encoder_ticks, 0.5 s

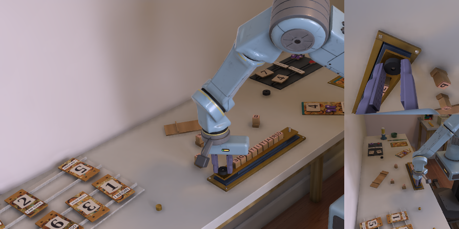R joints -62 46 -37 110 32 45 38, 455 283 42, 0 0 -100, 78 62 0, 23. Torso joints 499. Camera -297 951 788, 70 -51 -50, -63 -77 -11
1345,2574,1630,3299,2407,2559,2482,23,499

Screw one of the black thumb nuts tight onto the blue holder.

1238,2661,1431,3316,2560,2693,3026,0,500
